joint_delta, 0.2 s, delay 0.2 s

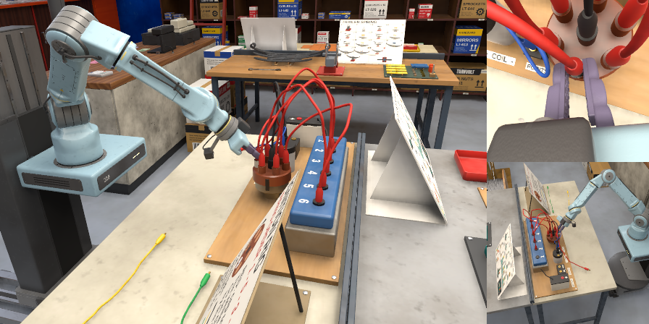R joints 46 48 49 104 -57 8 7, 680 -57 141, 64 29 -71, 43 -90 1, 14. Torso joints 438. Base. Camera 943 -998 575, -27 86 -43, 96 29 -3

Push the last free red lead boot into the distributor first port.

R495493493501501497505515 B500500500
